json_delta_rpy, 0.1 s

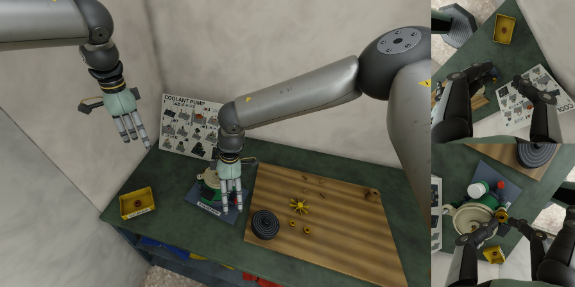R 511 -46 1037, 0 1 -100, -99 -14 0, 15, tips 0 -17 145, 23 102 129, 0 15 147, -23 103 129. L 588 251 1225, 0 0 -100, 87 49 0, 35, tips 0 27 145, 23 -26 146, 0 -26 146, -23 -103 129. Base. Head -1 45. Camera 138 0 1619, 70 -1 -71, -2 -100 0

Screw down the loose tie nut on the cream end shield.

{"right": {"position": {"x": 0.5, "y": -0.5, "z": 0.2}, "rotation": {"roll": 0.0, "pitch": -0.2, "yaw": 11.6}}}
